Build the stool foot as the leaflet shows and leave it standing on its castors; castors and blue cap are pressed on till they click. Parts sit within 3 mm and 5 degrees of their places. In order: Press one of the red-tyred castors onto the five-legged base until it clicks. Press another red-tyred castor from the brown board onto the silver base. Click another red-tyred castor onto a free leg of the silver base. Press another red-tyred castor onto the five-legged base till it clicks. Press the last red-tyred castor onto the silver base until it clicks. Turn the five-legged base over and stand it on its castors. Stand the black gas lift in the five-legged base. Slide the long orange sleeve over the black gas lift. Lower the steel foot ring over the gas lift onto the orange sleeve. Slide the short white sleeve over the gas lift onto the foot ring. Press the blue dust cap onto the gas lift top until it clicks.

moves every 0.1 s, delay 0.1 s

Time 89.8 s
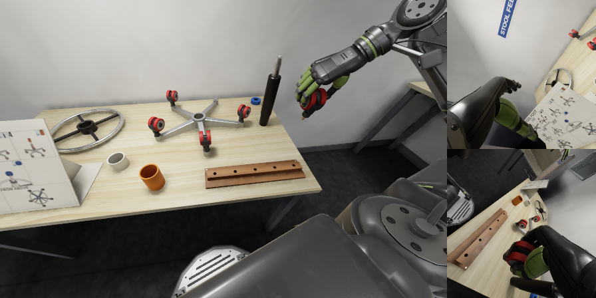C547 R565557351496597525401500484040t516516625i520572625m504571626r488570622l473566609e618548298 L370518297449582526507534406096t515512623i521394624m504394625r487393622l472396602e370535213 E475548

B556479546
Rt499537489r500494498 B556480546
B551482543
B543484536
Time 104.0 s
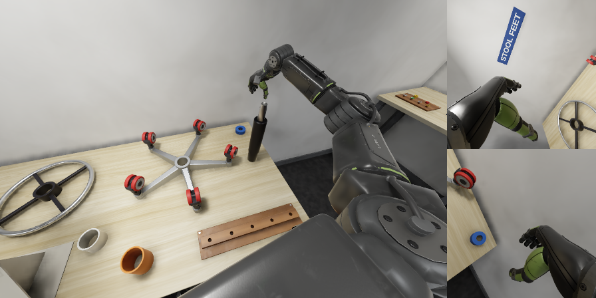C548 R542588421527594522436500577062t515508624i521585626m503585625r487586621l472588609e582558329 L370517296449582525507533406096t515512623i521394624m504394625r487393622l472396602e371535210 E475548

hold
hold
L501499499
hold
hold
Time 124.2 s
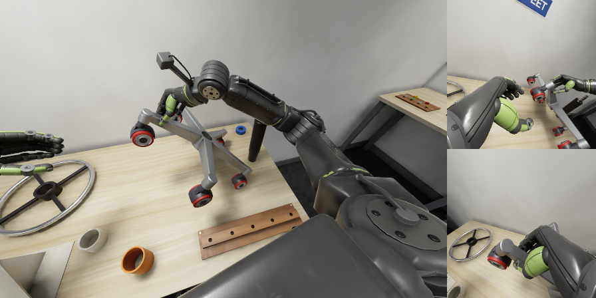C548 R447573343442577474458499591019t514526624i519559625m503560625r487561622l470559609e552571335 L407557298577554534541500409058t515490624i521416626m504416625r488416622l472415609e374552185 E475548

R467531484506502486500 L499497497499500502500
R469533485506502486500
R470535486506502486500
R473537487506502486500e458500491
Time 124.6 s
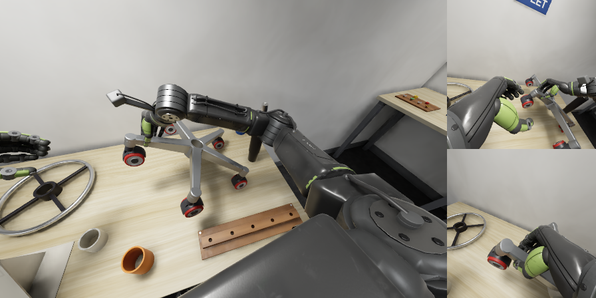C548 R433589336460590482458499591019t514526624i519559625m503561625r487561622l470559609e533572333 L405557297575557534541500409058t515490624i521416626m504416625r488416622l472415609e374552185 E475548

R476538487506501486500t513543478r500495498l498498500e459501488
R478540489506501486500e460504485
R480542490506502486500e460505482
R482544491506502486500e461504480
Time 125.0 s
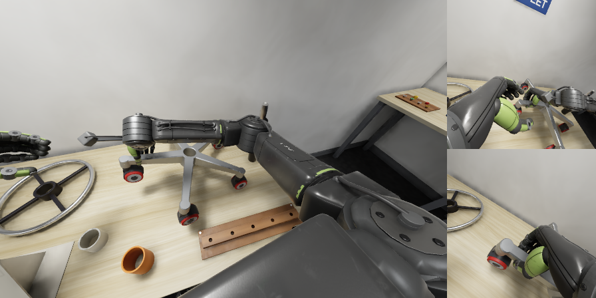C548 R422608331479597490458500591019t515526624i519560625m504561625r487561622l470559610e516573327 L405556297575557534541500409058t515490624i521416626m504416625r488416622l472415609e374552185 E475548

R485543492506502487500e464502479
R490535494506502489500e471503480
R494525496505502492500e477505482
R498511498t511543479l499498499e486503489
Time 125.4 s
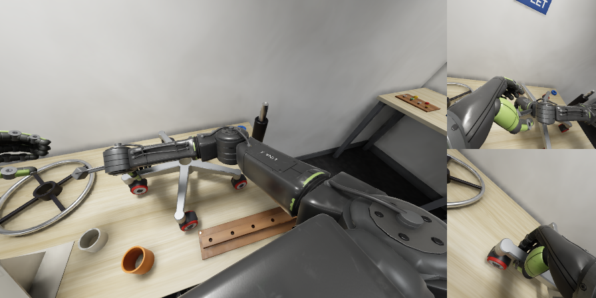C548 R417627329498600499458500591019t515526624i519560625m504561625r487561622l470559610e504575319 L406556297575557534541500409058t515490624i521416626m504416625r488416622l472415609e375552185 E475548

R501500499501502499500e494501495
Re497499498
Rr500495499l499496499
hold
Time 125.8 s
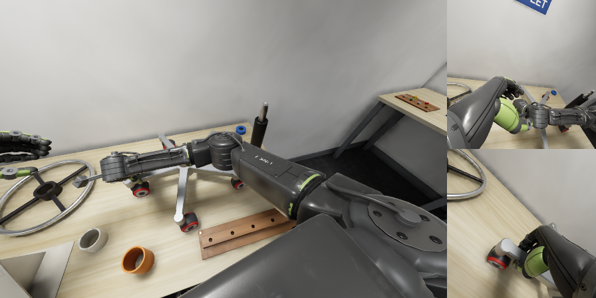C548 R416630329500600500458500591019t515526624i519560625m504561625r487561622l470559609e503576318 L406557297575557534541500409058t515490624i521416626m504416625r488416622l472415609e375552186 E475548

hold
R502496500
R503497501 L504499500
Rr501494498l501497500
hold
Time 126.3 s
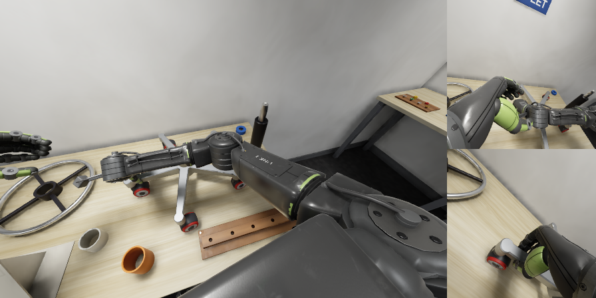C548 R416630329500600500458500591019t515526624i519560625m504561625r486561622l470559609e503576318 L406557297575557534541500409058t515490624i521416626m504416625r488416622l472415609e374552186 E475548

hold
R501500500t506526492i501485495m500494498r500497499l500498499
Rt500502500i500499500m500499500r500499500l500500499
Rt500498500i499502500m500502500r500502500l500502500
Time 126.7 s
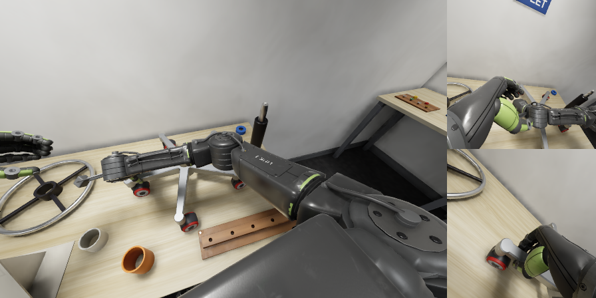C548 R416630330500600501459499591020t515525624i521560626m503561626r486561622l471559609e503576318 L406557298575557534541500409058t515490624i521416626m504416625r488416622l472415609e374552186 E475548

Rt500497500i499504500m500504500r500504500l500503500
R502500499t501494499i499511499m500510499r500509499l499513500
Rt501483499i500522499m500517499r500521499l501527499
Rt501486500i501519500m500517500r501518499l500521500
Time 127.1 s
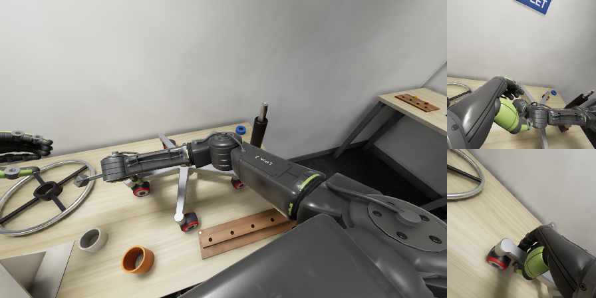C548 R416630329500600500460500591039t515517624i519571625m503571625r486572622l470573610e503576318 L406557298575557534541500409058t515490624i521416626m504416625r488416622l472415609e374552186 E475548

Rt500492500m500513500r501513500l501514499
Rr501504500l501503500
Rt500502500i501501500
R501498499l501500500
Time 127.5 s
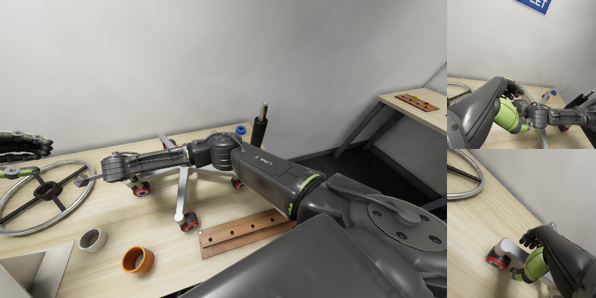C548 R416630329500600500460500592059t515510624i521583626m503584625r487584622l472586609e503576318 L406557298575557534541500409058t515490624i521416626m504416625r488416622l472415609e374552186 E475548

R501497499
R501494499
R501489500m501500500
R501483500
R502474500
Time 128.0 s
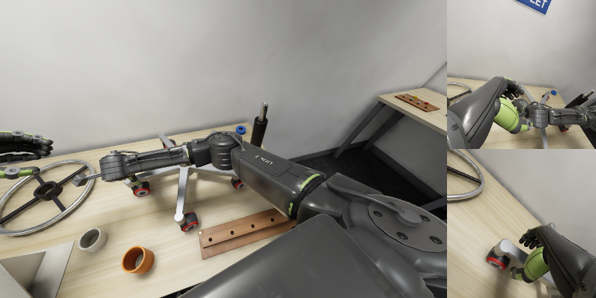C548 R416626329500600501460499592058t515510624i521583625m504584625r487584622l472586609e503574319 L406557298575557534541500409058t515490624i521416626m504416625r488416622l472415609e374552186 E475548

R501468499e498482505
R501467500e497473506
R501473499e496475504
R501485499e497486501
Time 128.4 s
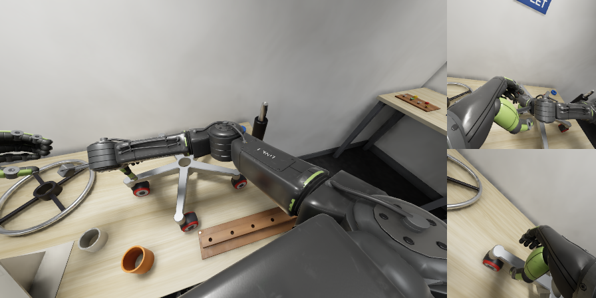C548 R416614329500600501460499591058t515510624i521583625m504584625r487584622l472586609e502565321 L406556298575557534541500409058t515490624i521416626m504416625r488416622l472415609e374552186 E475548

R502496499
hold
hold
B497500498
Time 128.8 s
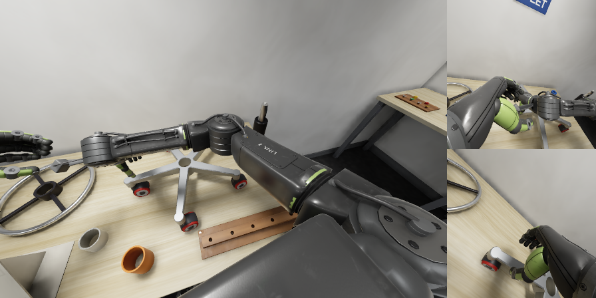C548 R416612329500600500460500592058t515510624i521583625m504584625r487584622l472586609e503564322 L406557298575557534541500409058t515490624i521416626m504416625r488416622l472415609e374552186 E475548

B486500493
B471501484
B457502476
B448503472
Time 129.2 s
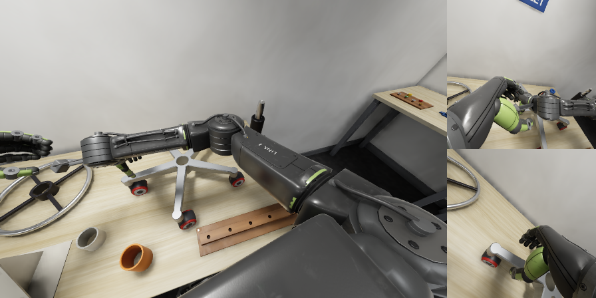C548 R417613328500600500460500592058t515510624i521583625m504584625r487584622l472586609e506564317 L407557297575557533541499409058t515490624i521416626m504416625r488416622l472415609e376552182 E475548

B445503471
B449503472
B458502477
B471501484
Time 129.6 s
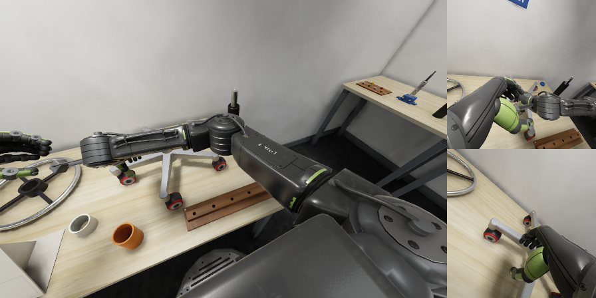C548 R416612330500600501460499591058t515510624i521583625m504584625r487584622l472586609e503564321 L406556298575557534541501409058t515490624i521416626m504416625r488416622l472415609e374553187 E475548

B488501493
hold
hold
hold
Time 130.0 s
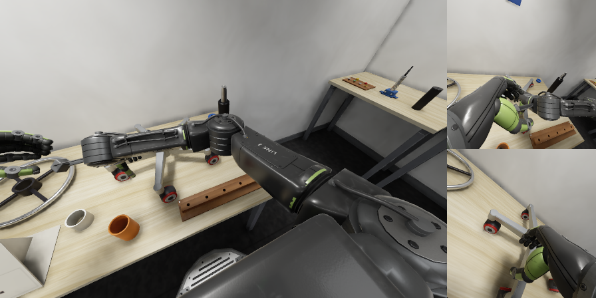C548 R416612330500600501460500591058t515510624i521583625m504584625r487584622l472586609e502564322 L406557298575557534541500409058t515490624i521416626m504416625r488416622l472415609e374553187 E475548

hold
hold
hold
hold
